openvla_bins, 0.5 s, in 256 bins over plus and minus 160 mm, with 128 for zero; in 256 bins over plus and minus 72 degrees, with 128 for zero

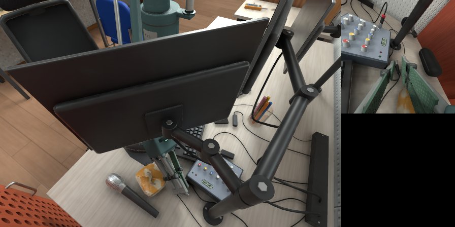R 38 266 606, 45 89 -6, -55 22 -80, 23. Camera 1424, 0 -60 -80

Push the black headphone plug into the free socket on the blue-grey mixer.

128 131 130 128 128 128 11
